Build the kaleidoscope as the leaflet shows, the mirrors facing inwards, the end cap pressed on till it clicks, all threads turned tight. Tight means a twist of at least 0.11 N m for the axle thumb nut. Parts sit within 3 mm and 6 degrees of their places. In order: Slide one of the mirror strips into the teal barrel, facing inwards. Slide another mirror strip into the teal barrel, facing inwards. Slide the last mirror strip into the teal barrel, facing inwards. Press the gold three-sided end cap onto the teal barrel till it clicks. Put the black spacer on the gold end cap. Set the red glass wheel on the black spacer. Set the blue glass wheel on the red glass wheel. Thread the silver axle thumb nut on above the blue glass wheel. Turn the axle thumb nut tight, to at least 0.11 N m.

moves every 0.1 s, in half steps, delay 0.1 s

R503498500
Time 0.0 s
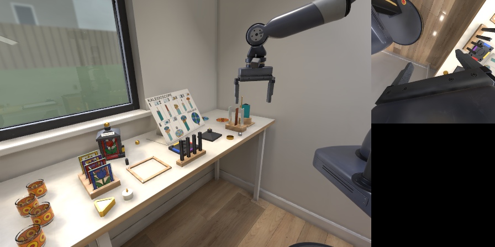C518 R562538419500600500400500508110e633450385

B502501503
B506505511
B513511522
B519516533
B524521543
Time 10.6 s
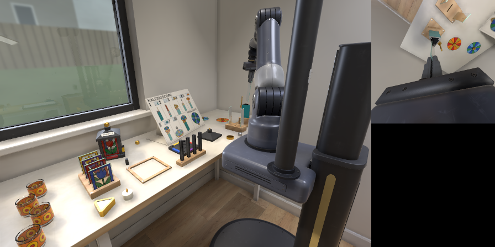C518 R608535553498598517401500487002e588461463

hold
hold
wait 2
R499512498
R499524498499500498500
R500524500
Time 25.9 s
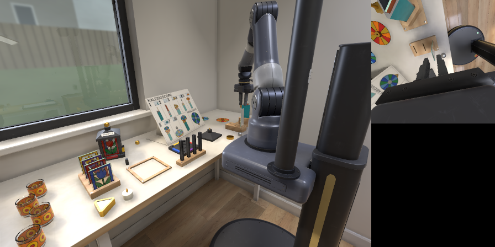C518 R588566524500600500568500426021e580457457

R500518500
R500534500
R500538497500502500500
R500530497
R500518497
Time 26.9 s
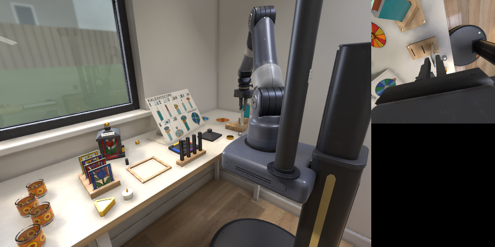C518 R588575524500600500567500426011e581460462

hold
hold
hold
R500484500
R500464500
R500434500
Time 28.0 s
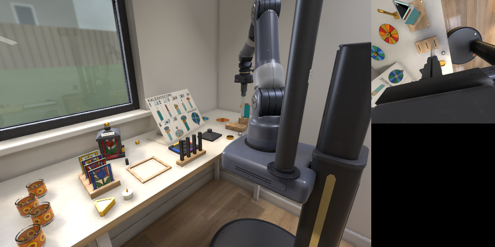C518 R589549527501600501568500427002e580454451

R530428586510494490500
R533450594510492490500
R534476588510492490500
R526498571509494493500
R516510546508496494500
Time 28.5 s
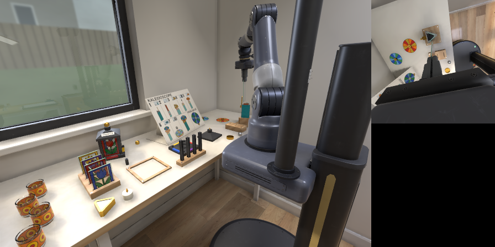C518 R597532549509599509572500431002e581459461

R509516524
R503510508
hold
R500498497
hold
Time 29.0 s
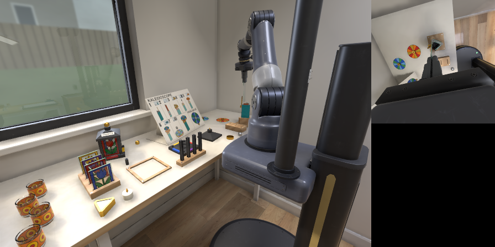C518 R599534556512599513574500432002e582462466

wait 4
R499510498
R499522498
R499524498
R499516498500502500500
R496508501502510499500
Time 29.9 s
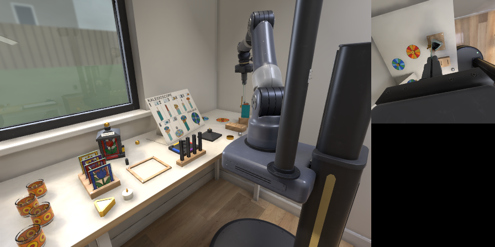C518 R599538556512599513574500432002e582463467

R494502502502518499500
R490500497500514500500
R491500495
R501502502495500507500
R512504509489500511500
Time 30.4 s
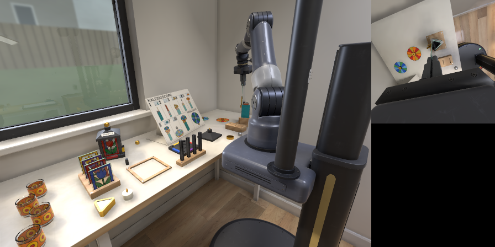C518 R598540556513598512567500426002e581463467

R516506510490500513500
R512506509493498511500
hold
hold
hold
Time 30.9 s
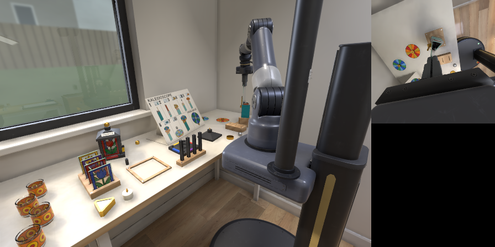C518 R600541558505600504567500426002e585468474

R500498497
hold
R502500499498500501500
R504508502495500504500
R508520504495500507500
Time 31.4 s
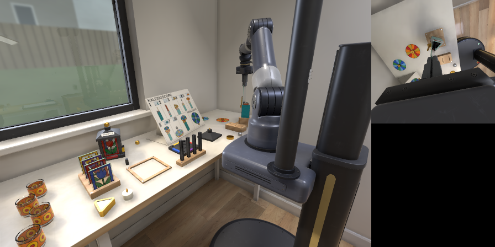C518 R601541558505600504567500426002e585468474

R509542505495500507500
R508562504497500505500
R503580500
R500586497
R500584497500500500500
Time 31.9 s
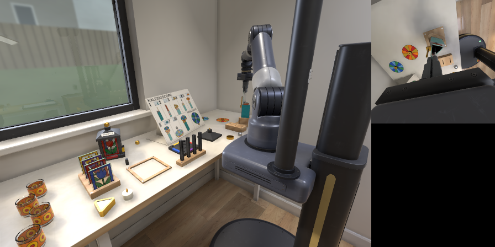C518 R602555559500600500567500426002e587474479

R500576497
R499554498
R499532498
R500514497
R500506497500500500510
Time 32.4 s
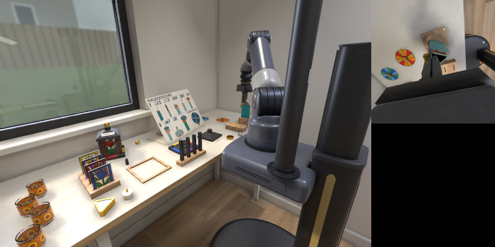C518 R602572560500600500567500426002e588479484

R500500497500500500507
hold
hold
hold
hold
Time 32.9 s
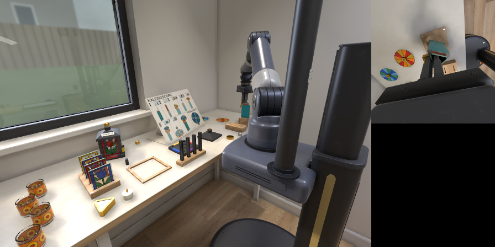C518 R602573559500600500567500426008e588480484

hold
R499480498
R499458498
R496428495
R486406486500498500500
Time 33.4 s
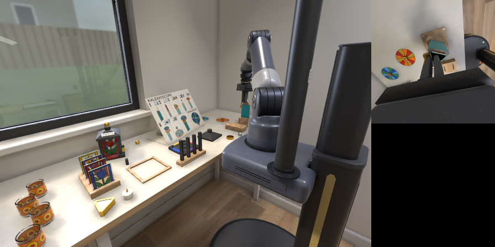C518 R602569559500600500567500426008e588478483

R461414460500496500500
R436444431500494500500
R421474412500494500500
R414496407500494500506
R414508407498494501500
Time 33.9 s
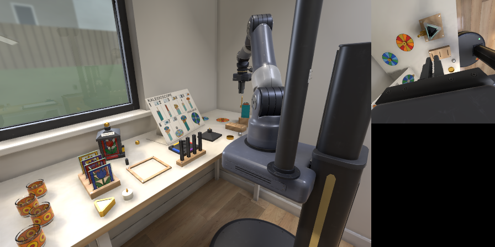C518 R590552546500600501570500429008e581464468

R416512409498492501505
R414514407500492500500
R413512406500492500506
R416512409498494501500
R414512410498494501505
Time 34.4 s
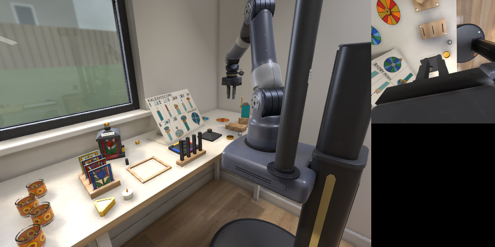C518 R566555521500600501575500434024e572453449

R414514410498492501500
R414514410498492501505
R413512408498494501500
R413512408500494500505
R416514409500492500500
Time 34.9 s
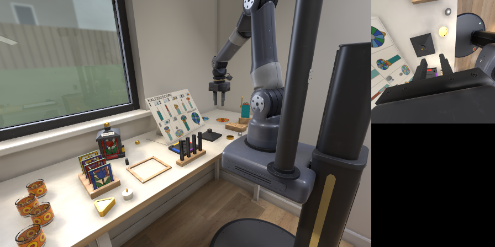C518 R542559497500600500579500439034e567449435

R415514411498492501505
R414512410498492501500
R412512411500494503505
R414514410498494501500
R413514408498492501505
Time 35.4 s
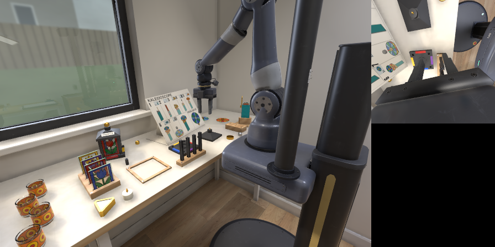C518 R519563472501600501583500444049e563448427

R411512410498492501500
R411514410498494501505
R411514410498494501500
R410514408498492501505
R414514410498492501500
